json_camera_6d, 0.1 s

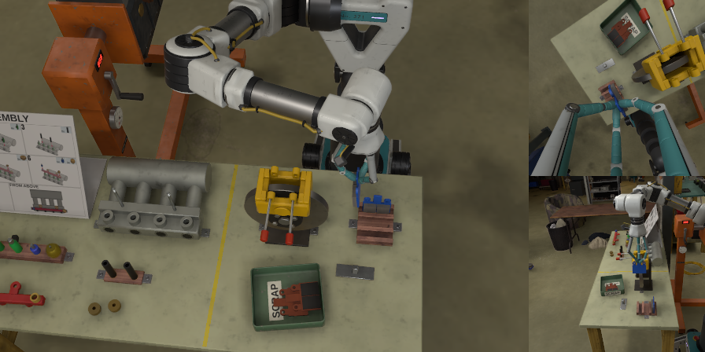R 207 2 1448, 8 52 85, -40 -77 50, 1, tips 0 -6 198, 8 4 199, -5 2 199. Camera 2319, -8 -52 -85
{"arm": {"position": [0.207, 0.002, 1.448], "rotation": [-0.915, 0.378, -0.142, -0.396, -0.769, 0.502], "gripper": 0.001, "thumb": [0.000, -0.006, 0.198], "index": [0.008, 0.004, 0.199], "middle": [-0.005, 0.002, 0.199]}}

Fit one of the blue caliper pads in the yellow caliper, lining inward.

{"arm": {"position": [0.179, -0.010, 1.430], "rotation": [-0.996, 0.089, 0.031, -0.060, -0.852, 0.520], "gripper": 0.008, "thumb": [0.000, 0.005, 0.194], "index": [-0.010, -0.006, 0.191], "middle": [0.012, -0.006, 0.191]}}
